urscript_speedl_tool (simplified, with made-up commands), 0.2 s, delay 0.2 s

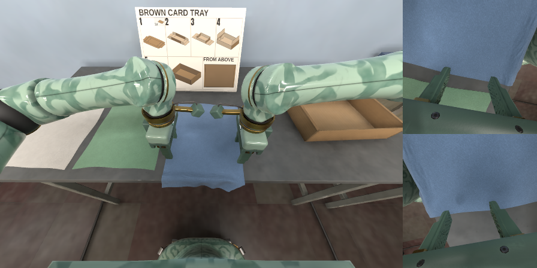R 115 352 196, -1 100 0, 6 0 100, 62. L -92 351 211, 0 100 -1, -6 -1 -100, 62. Base. Head 0 54. Camera 398, 0 81 58, 100 0 0

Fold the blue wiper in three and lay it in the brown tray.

right: speedl(in_tool([0.007, -0.025, 0.036, 0.00, 0.00, 0.00]), a=5)
right: rq_move(111)
left: speedl(in_tool([-0.003, 0.025, 0.035, 0.00, 0.00, 0.00]), a=5)
left: rq_move(111)
set_base([0.000, 0.000, 0.00])
set_head([0.00, 0.00])
